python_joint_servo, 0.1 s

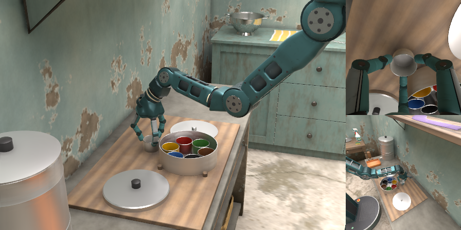R joints 1 33 67 17 -64 153, 624 21 60, 0 0 -100, -92 -40 0, 53, tips 0 -35 152, 30 17 152, -31 18 152. Torso joints 670. Base. Camera -213 1035 758, 53 -73 -42, -81 -59 -1
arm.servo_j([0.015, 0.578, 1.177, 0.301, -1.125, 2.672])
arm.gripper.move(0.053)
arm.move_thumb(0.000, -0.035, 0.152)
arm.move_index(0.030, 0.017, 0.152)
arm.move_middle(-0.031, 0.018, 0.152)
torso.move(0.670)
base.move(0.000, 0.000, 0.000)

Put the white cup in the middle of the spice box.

arm.servo_j([0.016, 0.574, 1.224, 0.303, -1.162, 2.669])
arm.gripper.move(0.038)
arm.move_thumb(0.000, -0.024, 0.149)
arm.move_index(0.016, 0.009, 0.147)
arm.move_middle(-0.017, 0.009, 0.147)
